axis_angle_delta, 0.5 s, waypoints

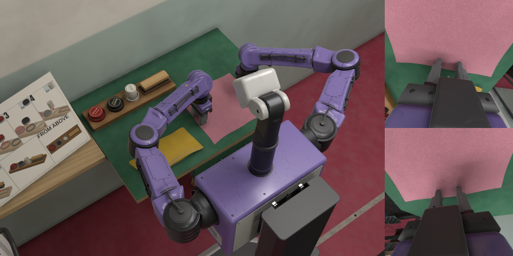R 487 -329 834, 0 0 -100, 100 -1 0, 36. L 490 -105 834, 0 0 -100, -100 1 0, 37. Base. Camera -414 518 2368, 47 -31 -82, -57 -82 -2

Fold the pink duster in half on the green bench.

right position: 0.0 0.3 -0.4; rotation: 0.88 0.47 0.01 0.5; gripper: 1.7
left position: 0.1 -0.4 -0.4; rotation: -1.00 0.02 -0.04 0.4; gripper: 1.7
base: 0.0 0.0 0.0
